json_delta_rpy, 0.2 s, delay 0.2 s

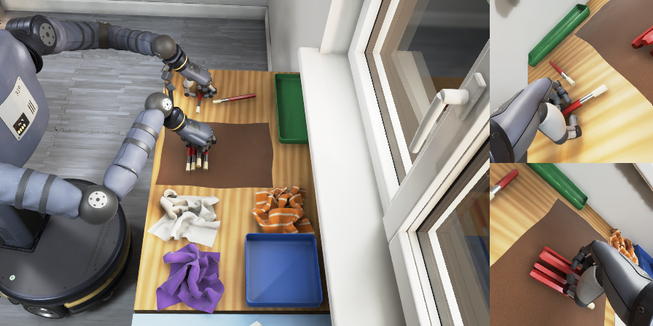R 558 121 776, 0 0 -100, 99 14 0, 2, tips 18 34 106, 19 58 107, 6 45 64, -10 43 57, -22 41 52. L 510 350 756, 0 0 -100, -99 -12 0, 14, tips 17 -26 106, 17 -67 107, 6 -44 74, -10 -40 66, -22 -39 60. Base. Camera 755 -698 1846, -4 59 -80, 99 14 5

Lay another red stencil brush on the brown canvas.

{"right": {"rotation": {"roll": 0.0, "pitch": -0.2, "yaw": 0.0}, "grip": 0.07, "thumb": {"thumb_x": -0.3, "thumb_y": -6.1, "thumb_z": 2.2}, "index": {"index_x": -0.6, "index_y": 5.5, "index_z": 1.1}, "middle": {"middle_x": 0.0, "middle_y": 0.0, "middle_z": 1.1}}}
